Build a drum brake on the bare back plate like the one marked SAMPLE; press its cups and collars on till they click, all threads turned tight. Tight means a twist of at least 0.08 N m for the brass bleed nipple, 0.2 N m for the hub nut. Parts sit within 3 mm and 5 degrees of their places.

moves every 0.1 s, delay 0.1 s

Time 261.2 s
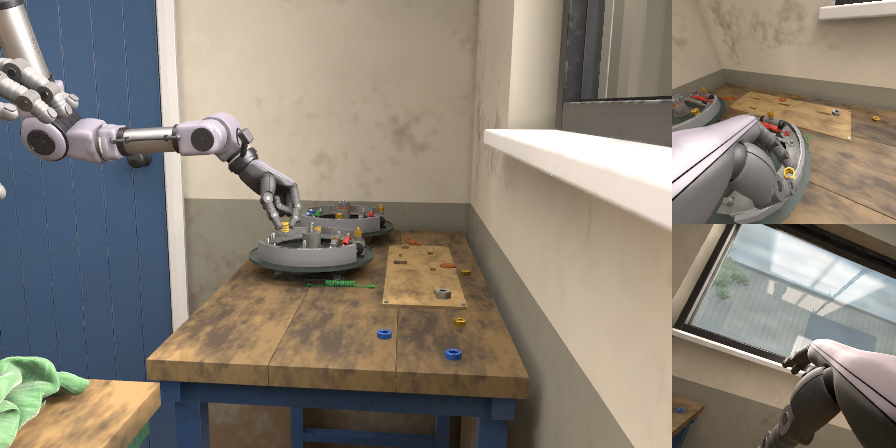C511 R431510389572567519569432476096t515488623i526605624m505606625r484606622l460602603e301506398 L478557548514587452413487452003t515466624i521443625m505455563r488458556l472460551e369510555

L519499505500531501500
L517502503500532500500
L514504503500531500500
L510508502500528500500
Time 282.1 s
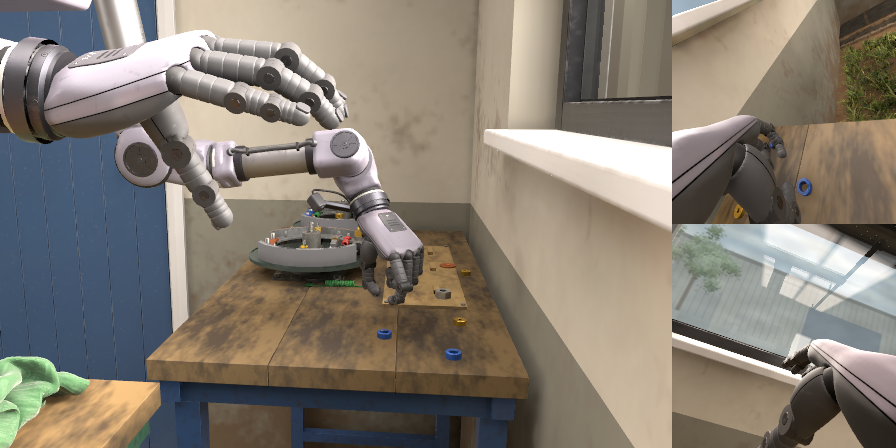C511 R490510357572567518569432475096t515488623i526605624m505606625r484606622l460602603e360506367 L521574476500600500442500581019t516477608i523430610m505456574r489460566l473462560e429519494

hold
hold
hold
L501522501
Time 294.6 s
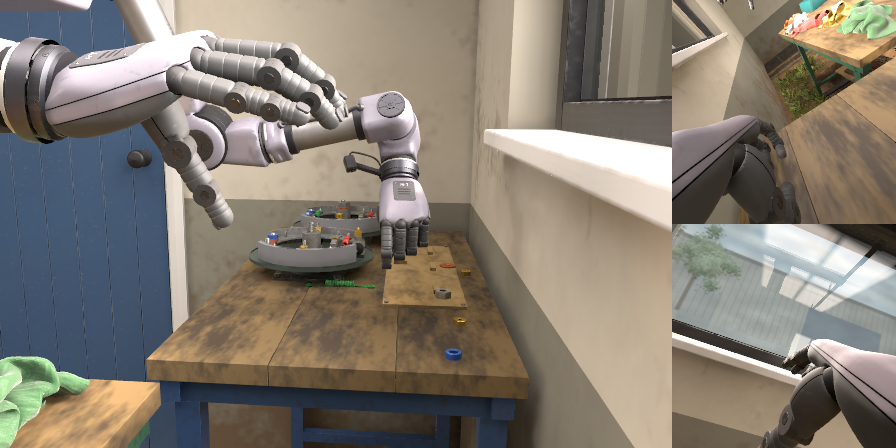C511 R490510357572567518569432475096t515488623i526605624m505606625r484606622l460602603e360506367 L525563486500600508497492600019t516477608i523431609m505456574r489460566l473462560e448513501

L534514445496486498500
L530518451496488498500
L525523459496491498500
L517521473497494498500
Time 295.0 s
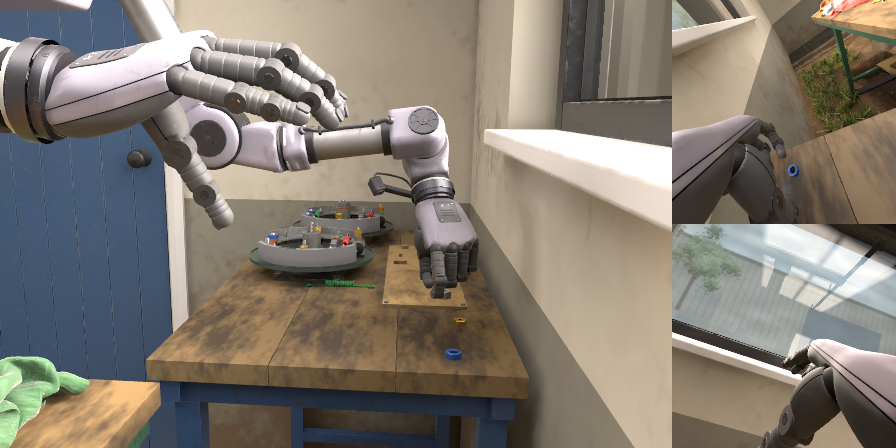C511 R490510357572567518569432475096t515488623i526605624m505606625r484606622l460602603e360506367 L540570461500600502477498597019t516477608i523431609m505456574r489460566l473462560e459510481

L508512488
hold
hold
hold
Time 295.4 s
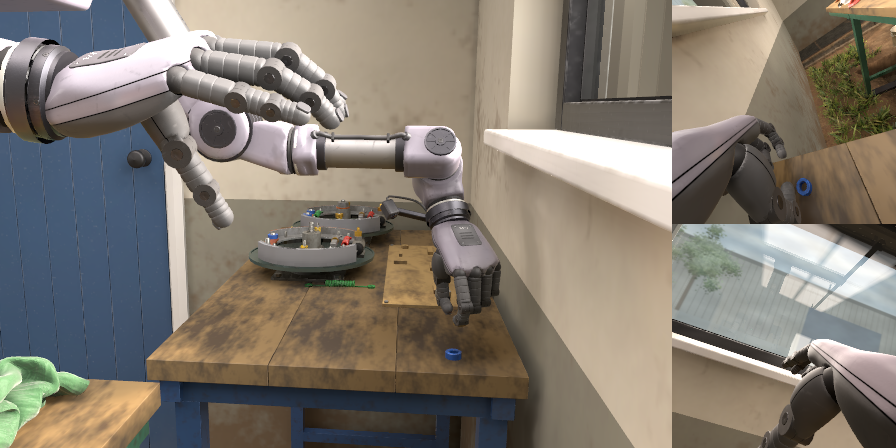C511 R490510357572567518569432475096t515488623i526605624m505606625r484606622l460602603e360506367 L543574456501600500473500596019t516477608i523431609m505456574r489460566l473462560e461509478

hold
L502522502500499501500
L504541504500499502500
L503540504
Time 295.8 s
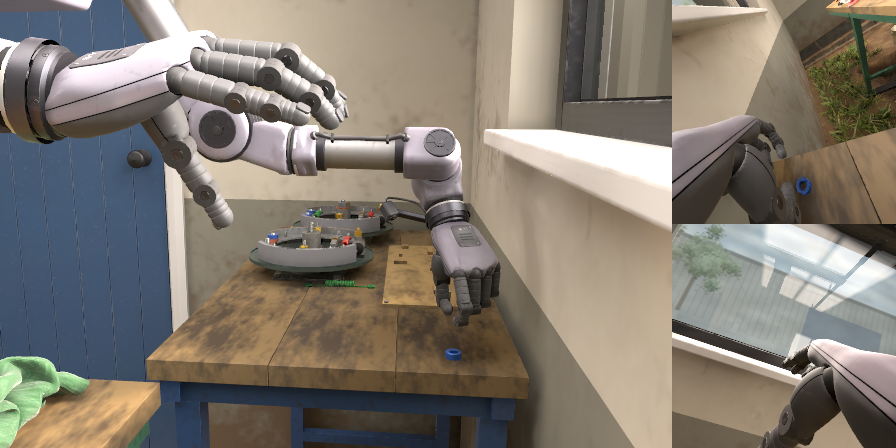C511 R490510357572567518569432475096t515488623i526605624m505606625r484606622l460602603e360506367 L543580456501600500473500596019t516477608i523431609m505456574r489460566l473462560e466506479

L501524502
L499513500
hold
hold
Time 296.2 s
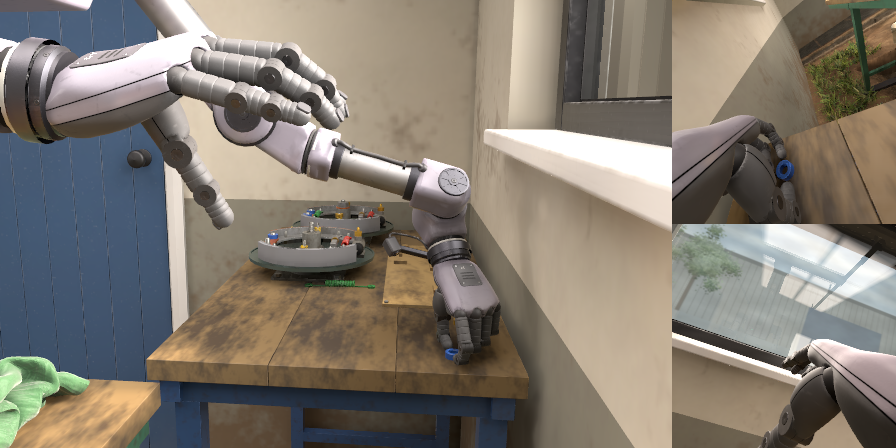C511 R490510357572567518569432475096t515488623i526605624m505606625r484606622l460602603e360506367 L544589457500600500473500596018t516477608i523431609m505456574r489460566l473462560e470503479

Li500499501
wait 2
Lt500497500i500503500
Lt500495500i500505500
hold
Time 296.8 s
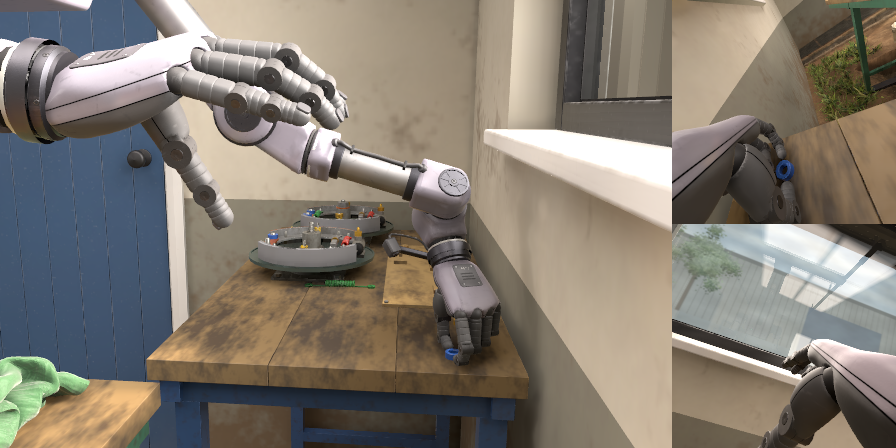C511 R490510357572567518569432475096t515488623i526605624m505606625r484606622l460602603e360506367 L544589457500600500473500596015t516474608i523433609m505456574r489460566l473462560e470503479

Li500504500
Li500504500
Lt500499500i500504500
Lt500502500i500501500
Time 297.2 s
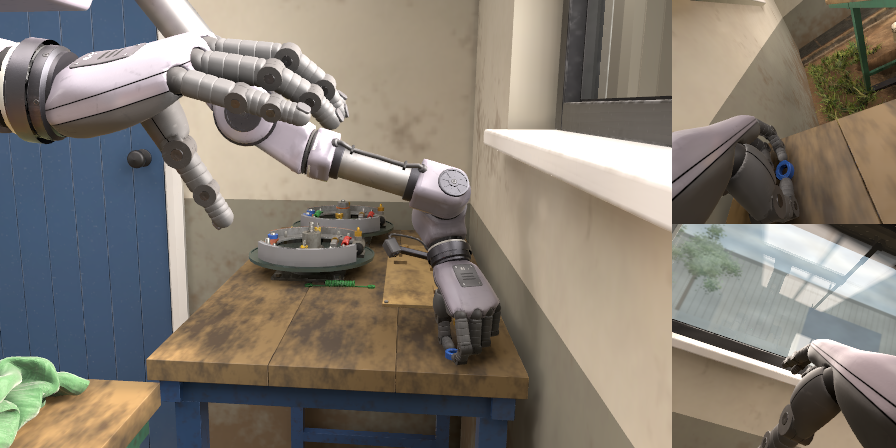C511 R490510357572567518569432475096t515488623i526605624m505606625r484606622l460602603e360506367 L544589457500600500473500596010t516472608i522438609m505456574r489460566l473462560e470503479

Lt500499499i500502499m500500499r500500499l500500499
Lt501495498i500504498m500500497r500500497l500500497
hold
L499492502t500493499i499506498m500500497r500500497l500500497
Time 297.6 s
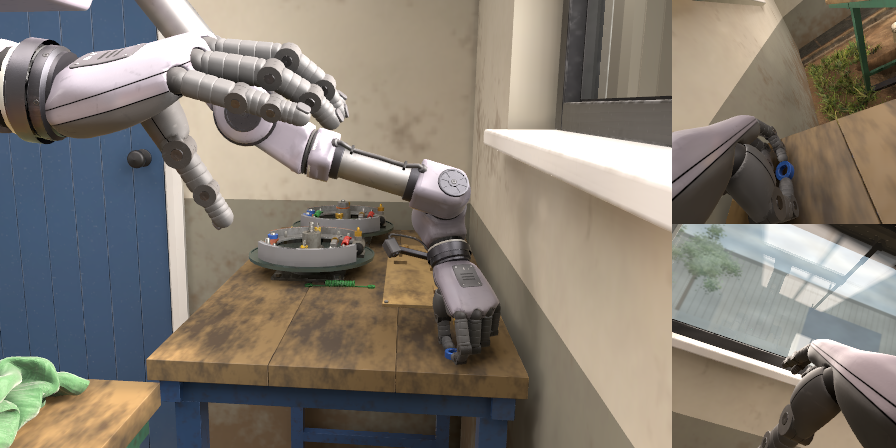C511 R490510357572567518569432475096t515488623i526605624m505606625r484606622l460602603e360506367 L544589457500600500473500596009t516472607i522439609m505456572r489460563l473462557e470503479

L498478504500501500500m500500497r500500497
L489468515502503500500m500500497l500500498
L477466531504507499500t501494498i499507497m500500497r500500497l500500498
L466470545505510499500m500500497l500499498
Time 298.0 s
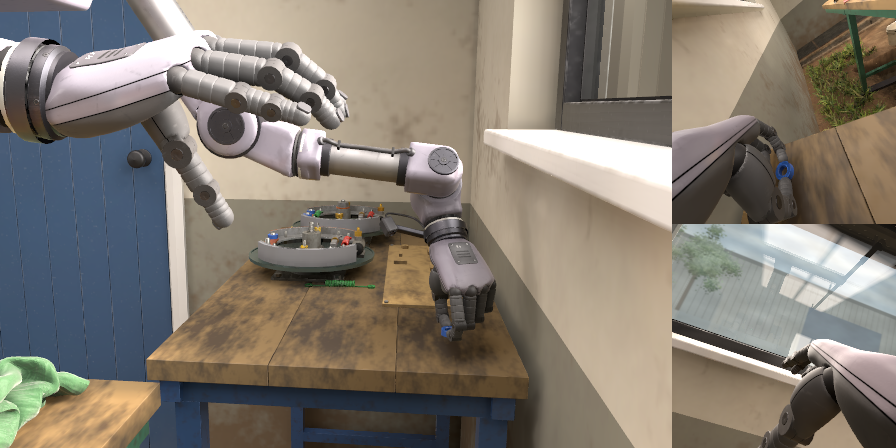C511 R490510356572567518569432475096t515488623i526605624m505606625r484606622l460602603e360506367 L540578463501600503477498597008t515471608i522439609m505456568r489460560l473462554e459510483

L462477552505512500500t502493498m500500497r500499497l500499498
L461482553504514500500
L460485554504515499500m500500497r500499498l500499498
L459488555505516500500
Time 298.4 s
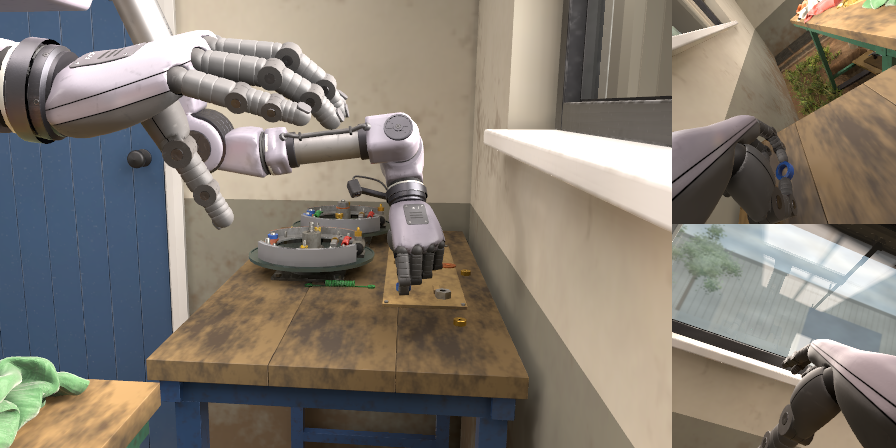C511 R490510357572567519569432475096t515488623i526605624m505606625r484606622l460602603e360506367 L526570482504600508493492599008t515471608i522439609m505456565r488459557l473461553e448514495

L458490557505518500500
L459491556504519500500m500499499r500498499l500499499
L459493556503520501500
L460494556502520501500
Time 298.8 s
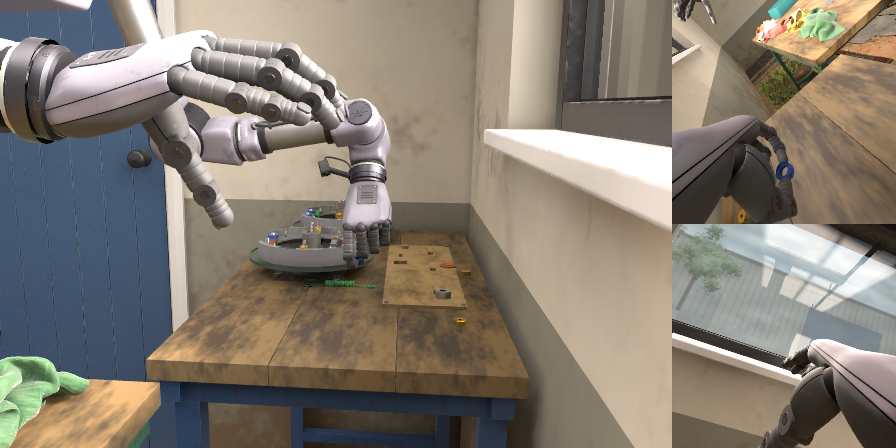C511 R490510357572567519569432475096t515488623i526605624m505606625r484606622l460602603e360506367 L507566507508599513521485597009t515471608i522439609m505455562r488457556l472460551e432511522

L459494558502522502500
L460495557501522502500
L460496555500523503500
L459497557499524504500
